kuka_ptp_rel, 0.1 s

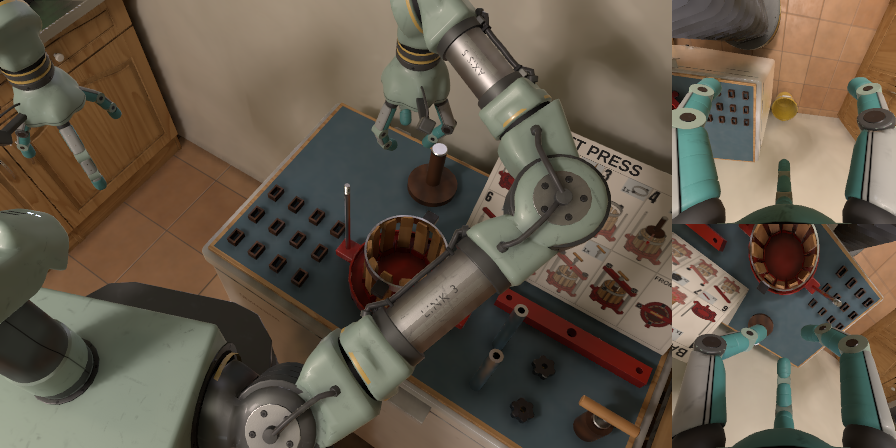R joints 121 46 -97 90 -117 132 101, 491 -286 361, 0 0 -100, 23 97 0, 45, tips 0 -31 146, 26 15 146, -26 15 146. L joints 111 47 -76 119 -115 138 132, 375 217 342, 0 0 -100, -28 96 0, 142, tips 0 83 146, 71 -41 146, -72 -41 145. Torso joints 406. Base. Camera -65 -316 990, 51 14 -85, 22 -97 -3

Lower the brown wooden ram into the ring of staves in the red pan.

R: PTP_REL {A1 -2.04, A2 -0.53, A3 -0.13, A4 -2.19, A5 -0.50, A6 -1.84, A7 -0.27}
R: GRIP(46.2)
L: GRIP(132.9)
L: SET_index({index_x 1.4, index_y -0.2, index_z 0.4})
L: SET_middle({middle_x 1.9, middle_y 0.9, middle_z 0.3})
